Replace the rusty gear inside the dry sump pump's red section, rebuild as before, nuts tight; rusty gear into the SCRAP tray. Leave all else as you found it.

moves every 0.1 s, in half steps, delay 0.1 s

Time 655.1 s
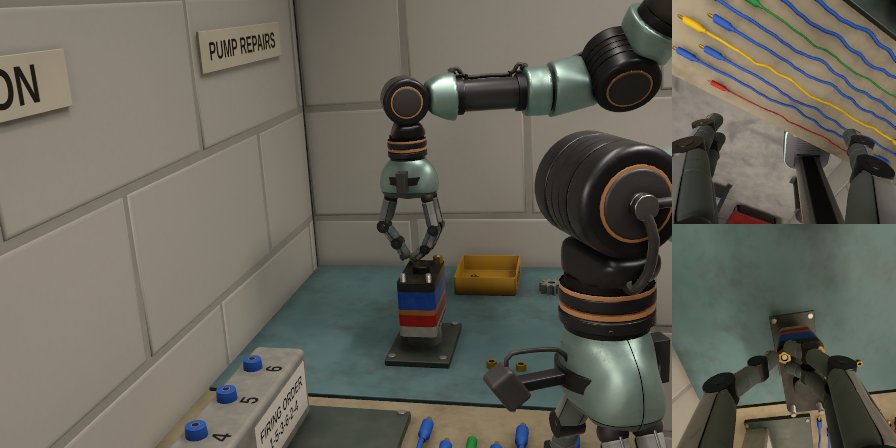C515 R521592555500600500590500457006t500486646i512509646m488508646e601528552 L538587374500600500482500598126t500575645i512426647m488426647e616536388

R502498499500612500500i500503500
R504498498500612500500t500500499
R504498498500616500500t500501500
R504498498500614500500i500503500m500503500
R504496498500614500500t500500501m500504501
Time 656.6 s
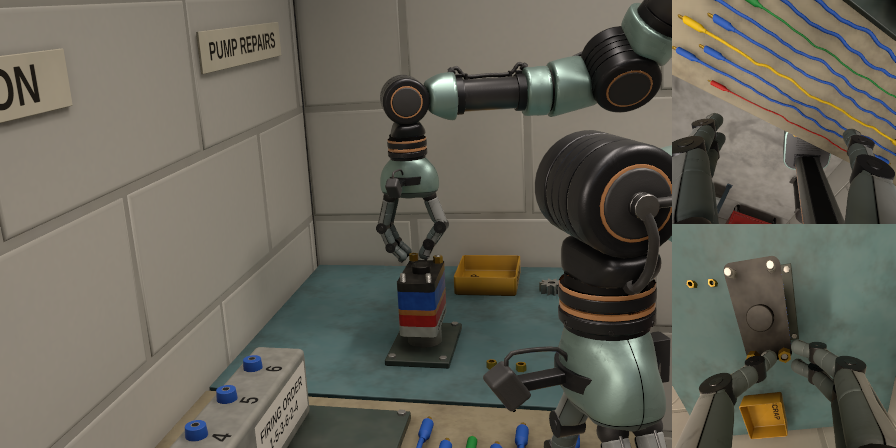C515 R521592554501600500411500545015t500483646i512516647m488515646e601528551 L538587374500600500482500598126t500575645i512426647m488426647e616536388

R502496499501614502500
R502498499500616500500
R502498499500612500500
R501498497500614500500
R501496497501612502500
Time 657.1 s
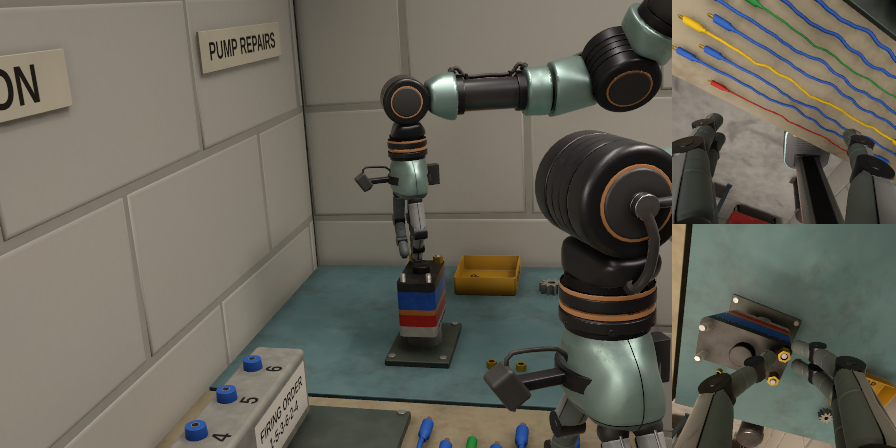C515 R521592554500600500496500600016t500483646i512516647m488515646e601528551 L538587374500600500482500598126t500575645i512426647m488426647e616536388

R502496499500602500500
R503498501500586500500
R502500499500558500500
R504502498500530500500
R504500498500512500500
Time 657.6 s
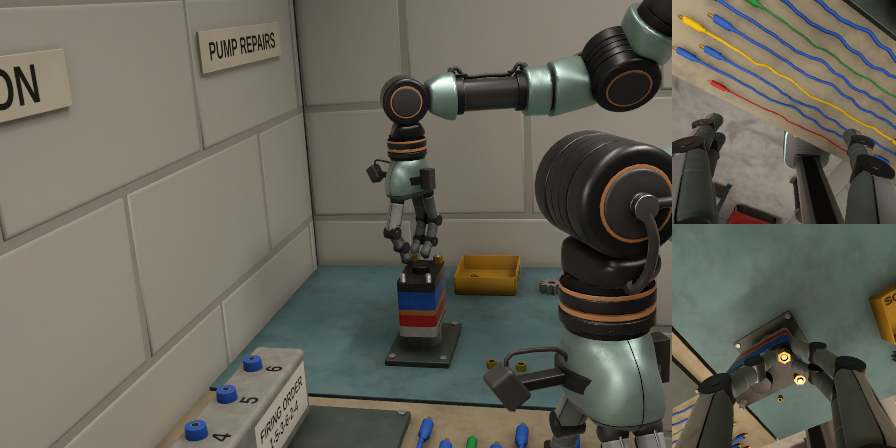C515 R521592554500600500571500570016t500483646i512516647m488515646e601528551 L538587374500600500482500598126t500575645i512426647m488426647e616536388

hold
hold
Rt500505500i500495500m500497501
R502498499i500494500m500496501
Rt500505500i500494500m500495500
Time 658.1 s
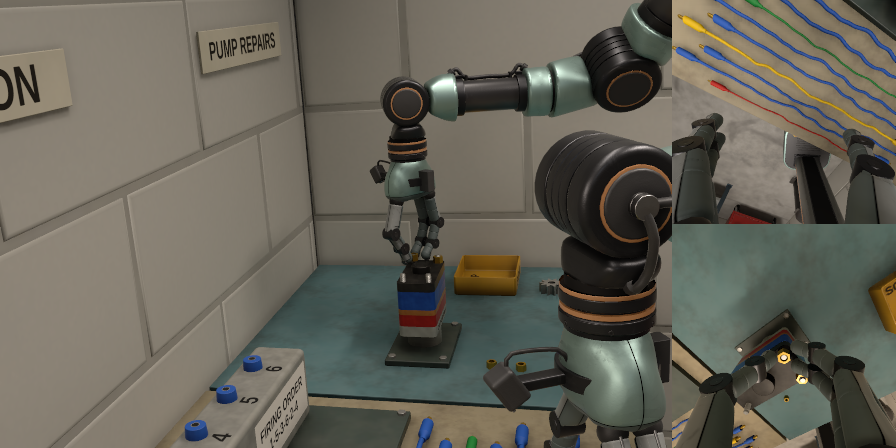C515 R521592554500600500575500566012t500485646i512514647m488514647e601528551 L538587374500600500482500598126t500575645i512426647m488426647e616536388

R502498499500498500500t500500499i500494500m500494500
R502498499500496500500i500494500m500494500
R504496498501490502500t500499500i500494500m500494500
R504496498501462502500t500503499i500497498m500498498
R504498498500430500500t500508498i500495497m500496497
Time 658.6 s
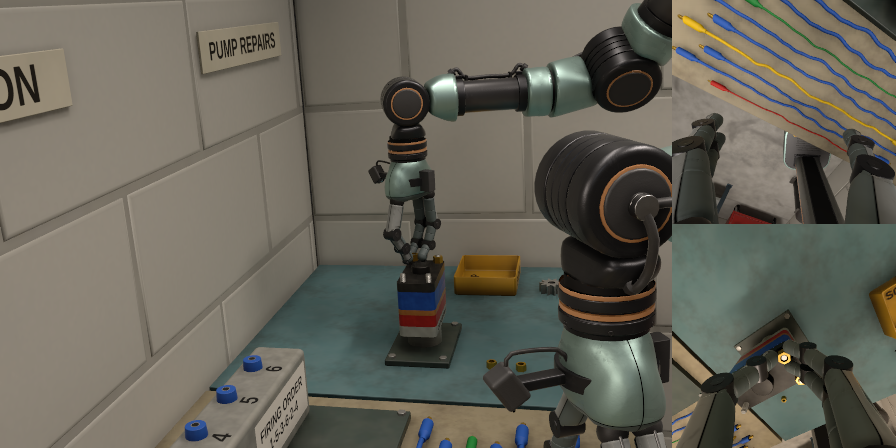C515 R521592554500600500569500572005t500485645i512507648m488507647e601528551 L538587374500600500482500598126t500575645i512426647m488426647e616536388

R501498497500406500500t500511496i500494496m500496497
R503496497500390500500
R504496498500386500500i500493497m500495498
R504496500500386500500t500510496i500491496m500493497
R504496500500386500500t500511495m500492497
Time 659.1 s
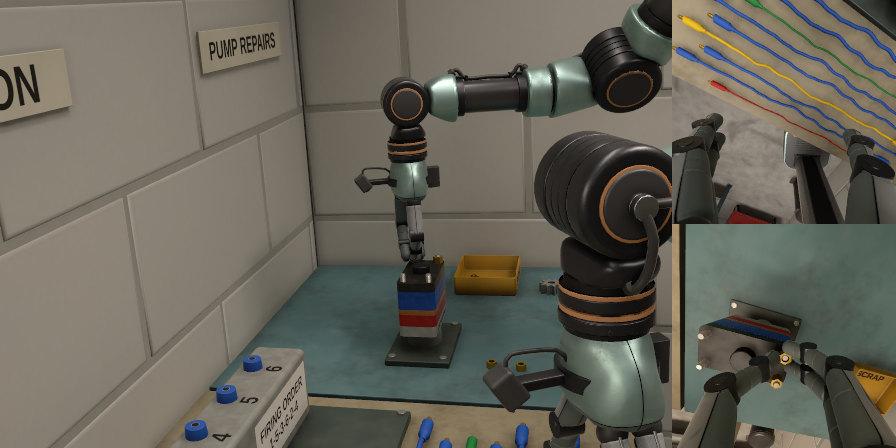C515 R521592554500600500473500596001t500488645i512506646m488506646e601528551 L538587374500600500482500598126t500575645i512426647m488426647e616536388

R504496500500384500500i500490496
R503496501500384500500
R503496501500386500500
R503496501500386500500
R502496499500386500500
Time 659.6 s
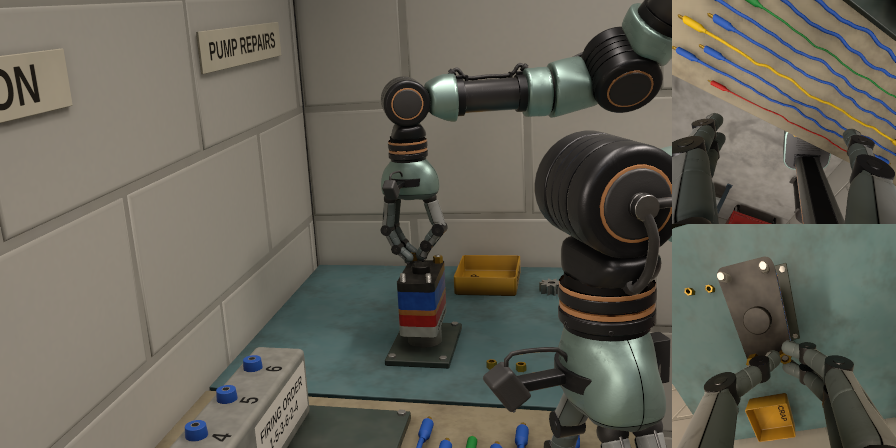C515 R521592554500600500405500532000t500488645i512506646m488506646e601528551 L538587374500600500482500598126t500575645i512426647m488426647e616536388

R502496499500386500500
R502496499500384500500
R502496499500384500500
R502496499500386500500
R502496499500384500500
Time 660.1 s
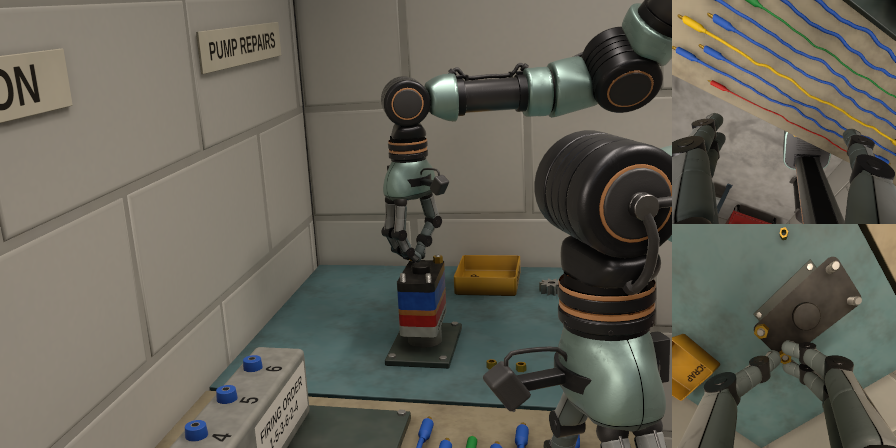C515 R521592555500600500426500433000t500488645i512506646m488506646e601528551 L538587374500600500482500598126t500575645i512426647m488426647e616536388

R502496499500384500500
R502496499500384500500
R501496497500386500500
R501496497500384500500t500512495i500491496
R503496497500384500500
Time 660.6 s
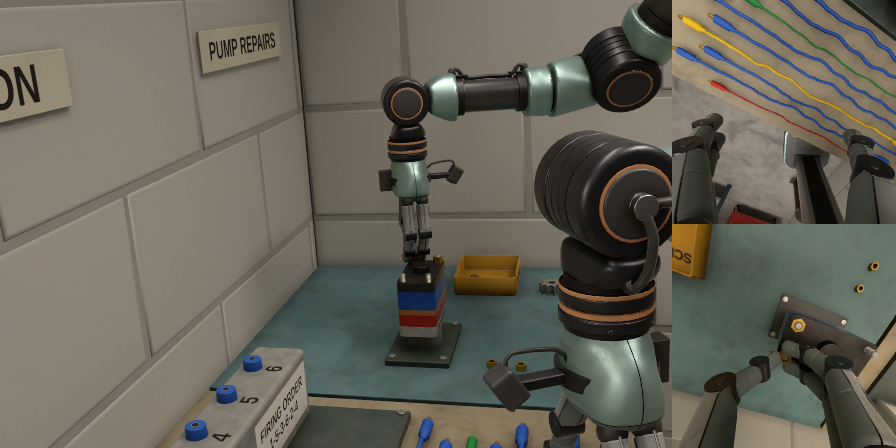C515 R521592555500600500523500403000t500488645i512506646m488506646e601528552 L538587374500600500482500598126t500575645i512426647m488426647e616536388

R503496497500382500500
R504496498500388500500
R504496498500398500500
R504496498500412500500
R504496498500448500500
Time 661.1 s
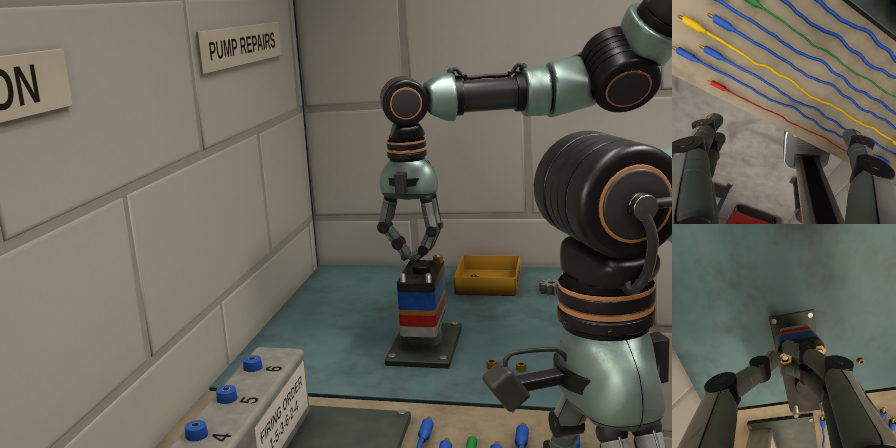C515 R521592555500600500595500469000t500488645i512506646m488506646e601528551 L538587374500600500482500598126t500575645i512426647m488426647e616536388

Rt500512494m500494498
hold
hold
Rt500506497i500495498m500497498
R504496498500508500500t500500501i500499500m500500499
R504494498500538500500t500499500i500502500m500501500
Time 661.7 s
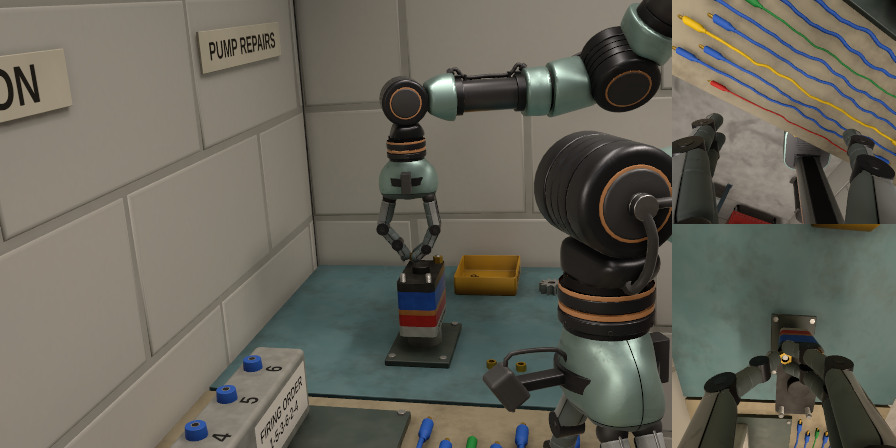C515 R521592555500600500599500484001t500488645i512506646m488506646e601528551 L538587374500600500482500598126t500575645i512426647m488426647e616536388

R504494498500570500500t500498500i500503500m500503500
R504496498501594502500t500497499i500504500m500504500
R502496499502608499500t500495500i500509500m500507500
R502496499500612500500t500495500i500509500m500507501
R504496498500612500500t500498500i500506500m500505500
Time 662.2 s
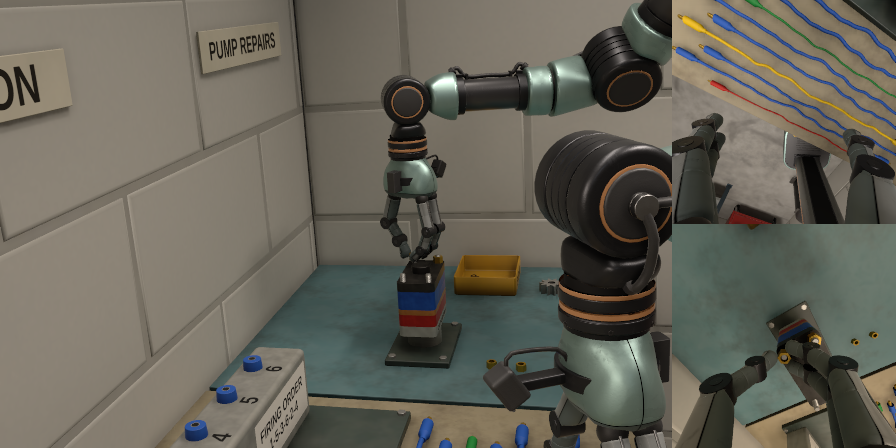C515 R521592555500600500567500426011t500483645i512511647m488511646e601528552 L538587374500600500482500598126t500575645i512426647m488426647e616536388

R504498500500616500500t500501500i500502500m500502500
R503498501500614500500t500502500m500501500
R504498498500612500500
R504496498500614500500
R504498498500612500500
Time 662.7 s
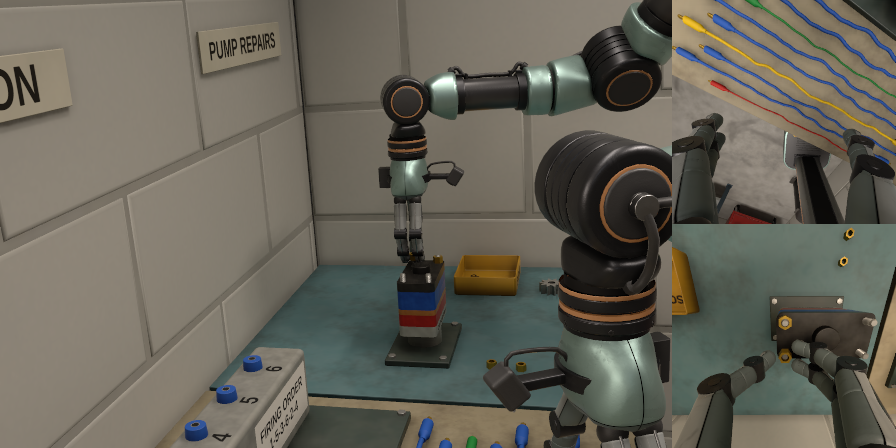C515 R521592555500600500468500405017t500482645i512517647m488516646e601528552 L538587374500600500482500598126t500575645i512426647m488426647e616536388

R504498498502616499500
R504498498502614499500
R501496497501614502500
R501496497501614502500
R504498498500612500500
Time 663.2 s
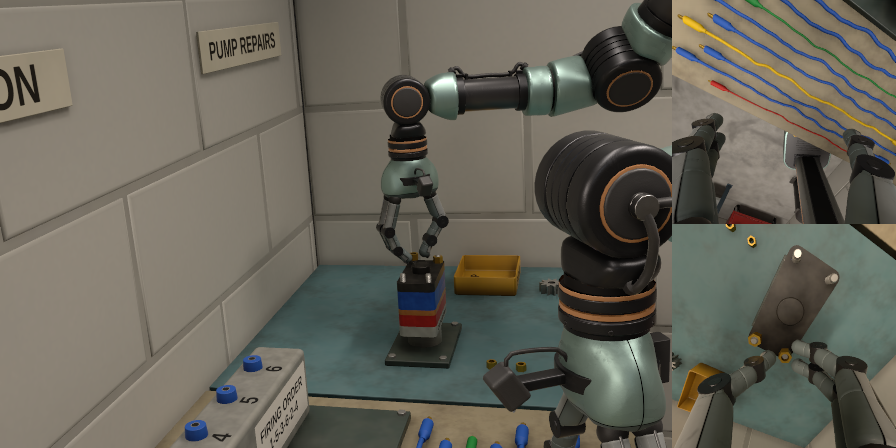C515 R521592554500600500402500483017t500483645i512517647m488516646e601528552 L538587374500600500482500598126t500575645i512426647m488426647e616536388

R504498498500614500500
R503498497500614500500
R501496497500614500500
R502496499501616502500
R502496499501612502500
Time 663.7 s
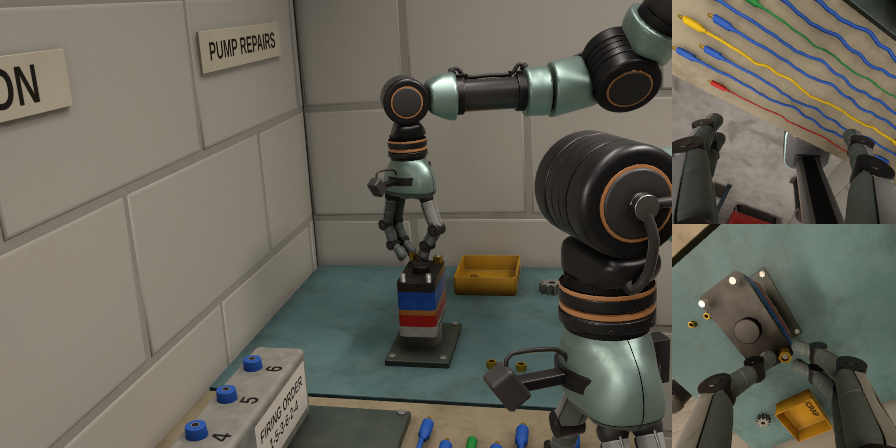C515 R521592554501600500437500577017t500483645i512517647m488516646e601528551 L538587374500600500482500598126t500575645i512426647m488426647e616536388

R502498499500614500500
R502498499500612500500
R502498499500612500500
R502498499500602500500
R502496499500590500500
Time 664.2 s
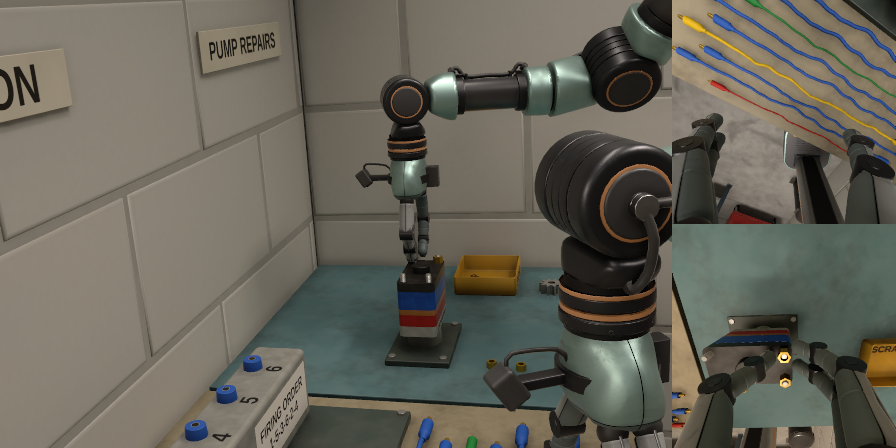C515 R521592554500600500535500594017t500483645i512517647m488516646e601528552 L538587374500600500482500598126t500575645i512426647m488426647e616536388

R502498499501558502500
R502500499501528502500
R504500498500510500500
hold
hold
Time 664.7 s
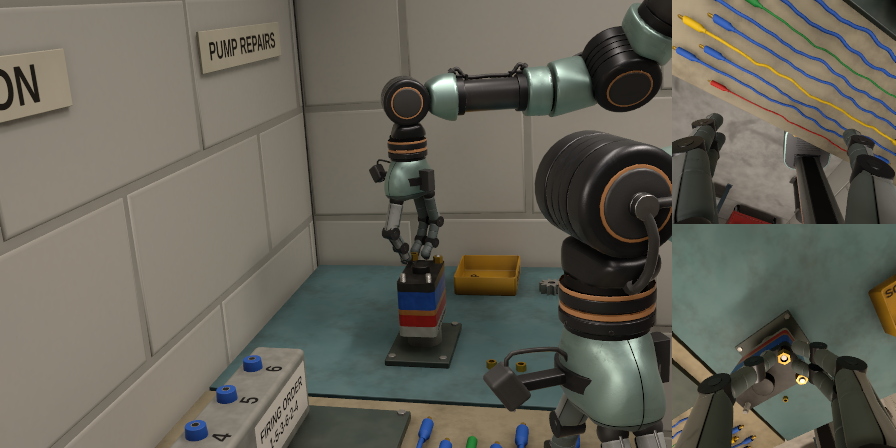C515 R521592554500600500574500567017t500483645i512517647m488516646e601528552 L538587374500600500482500598126t500575645i512426647m488426647e616536388

Rt500504500i500496500m500496500
Rt500505500i500495500
Rt500505500i500495500m500495500
R502496499500498500500t500501500i500495500m500495500
Rt500499500i500495500m500495500
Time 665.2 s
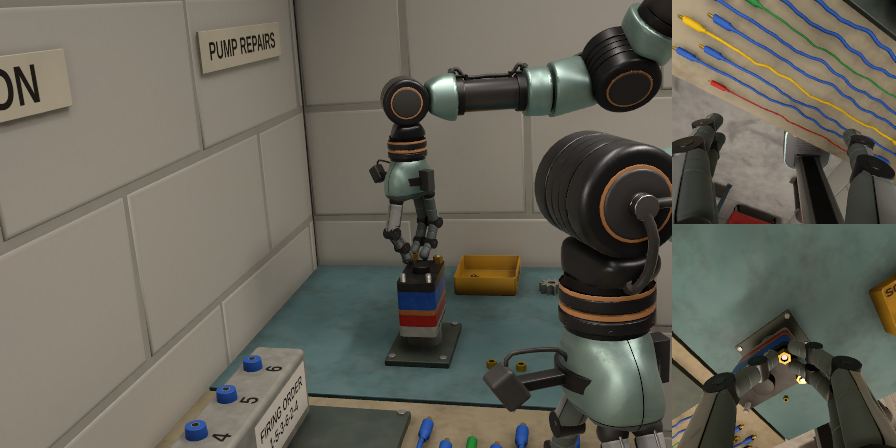C515 R521592554500600500574500567008t500486646i512512647m488511647e601528551 L538587374500600500482500598126t500575645i512426647m488426647e616536388

R504498498500492500500i500495500m500495500
R504498498500462500500i500495500m500495500
R504498498500428500500t500505499i500498499m500498499
R501498497500402500500t500509497i500496498m500497498
R501496497501390502500t500511496i500494496m500496497
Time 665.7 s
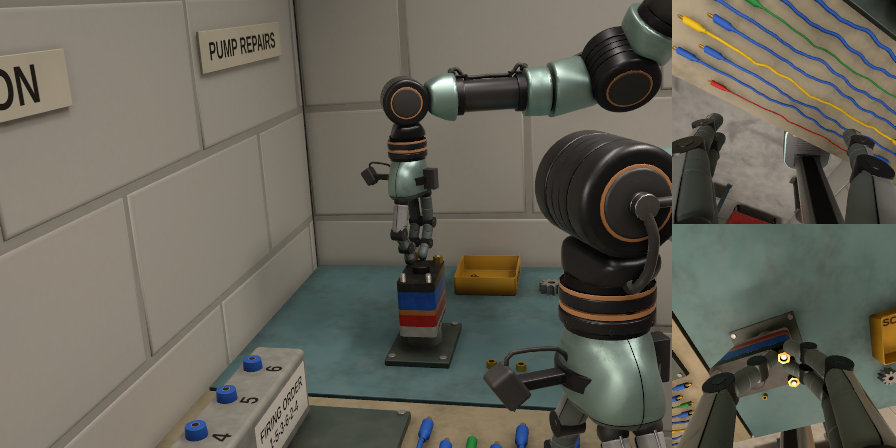C515 R521592554500600500544500590004t500486646i512508647m488506646e601528551 L538587374500600500482500598126t500575645i512426647m488426647e616536388

R504496498501386502500i500493496m500494497
R504496500500384500500t500510496i500492496m500493497
R503496501500384500500t500511495i500491496m500492497
R503496501500386500500
R503496501500384500500t500512495i500490496
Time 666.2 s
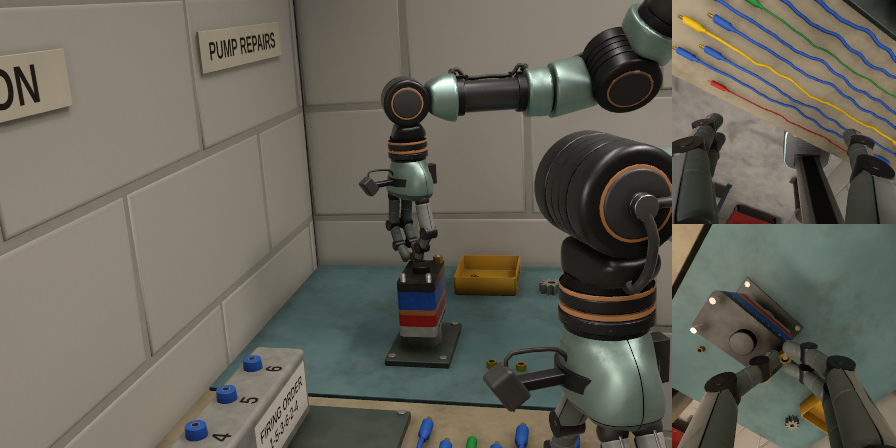C515 R521592554500600500442500582001t500488645i512507646m488505646e601528551 L538587374500600500482500598126t500575645i512426647m488426647e616536388

R502496499500386500500
R502496499500384500500
R502496499500384500500
R502496499500384500500
R502496499500384500500
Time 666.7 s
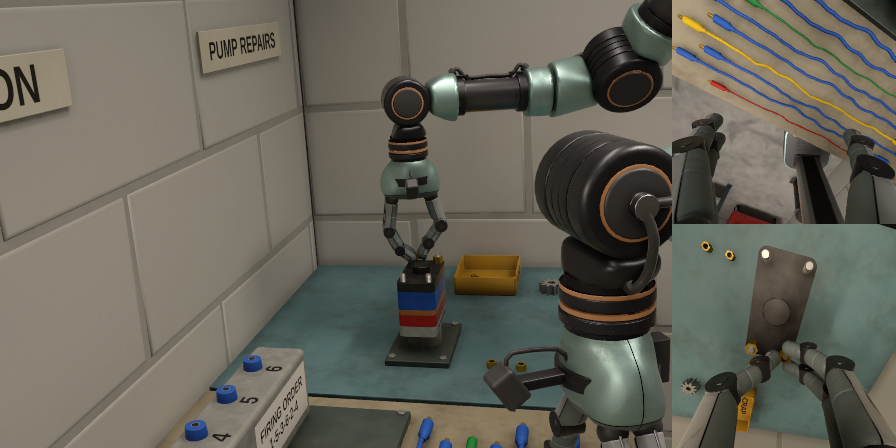C515 R521592555500600500402500478000t500488645i512507646m488505646e601528551 L538587374500600500482500598126t500575645i512426647m488426647e616536388

R502496499500382500500
R502496499500384500500
R502496499500384500500
R502496499500386500500
R501494497500386500500
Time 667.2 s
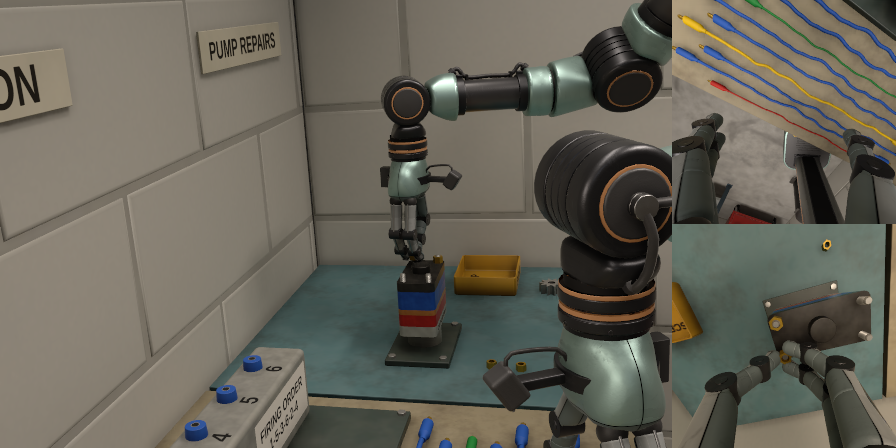C515 R521592555500600500464500407000t500489645i512507646m488505646e601528552 L538587374500600500482500598126t500575645i512426647m488426647e616536388

R503492497500386500500
R504492498500396500500
R504494498500410500500
R502496499500448500500
R504496498500482500500
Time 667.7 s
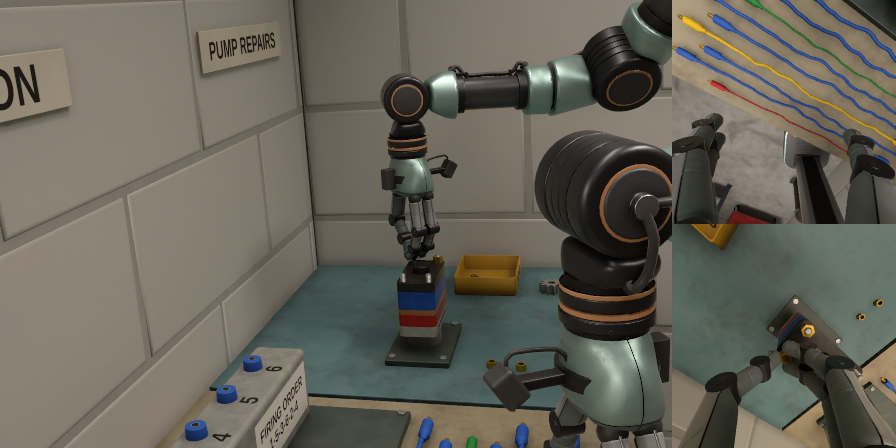C515 R521591555500600500552500414000t500489645i512507646m488505646e601528552 L538587374500600500482500598126t500575645i512426647m488426647e616536388

hold
hold
R502498499
hold
R504490498
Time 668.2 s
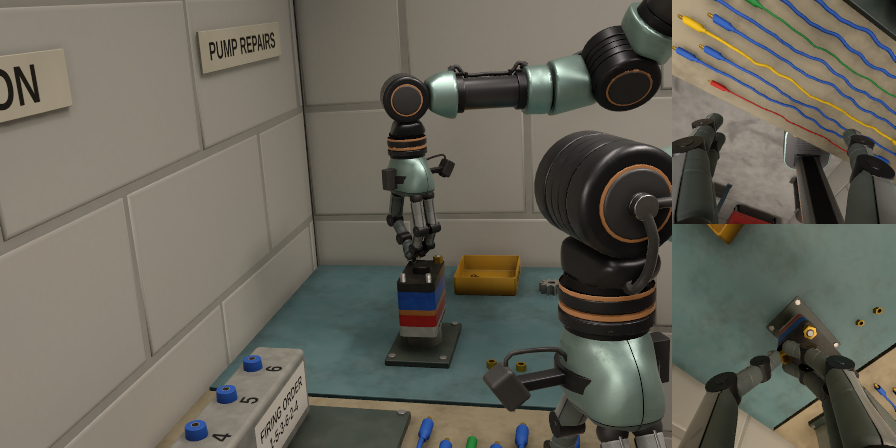C515 R521591555500600500554500416000t500489645i512507646m488505646e601528552 L538587374500600500482500598126t500575645i512426647m488426647e616536388

R504476498
R507468497500502500500
R514468492500508500500
R533482481500522500500
R555500467500542500500
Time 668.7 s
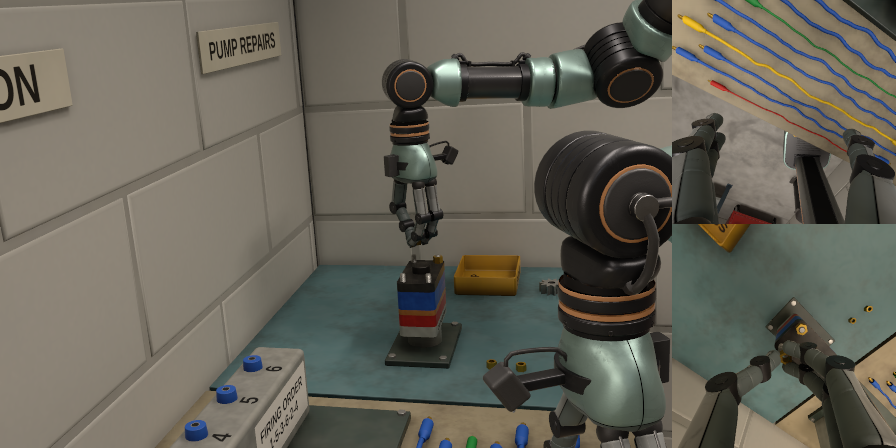C515 R523585553500600500550500414000t500489645i512507646m488505646e602527554 L538587374500600500482500598126t500575645i512426647m488426647e616536388

R573526457500558500500
R585552450500572500500
R585568450500576500500
R580576454499572498500
R563582464500558500500
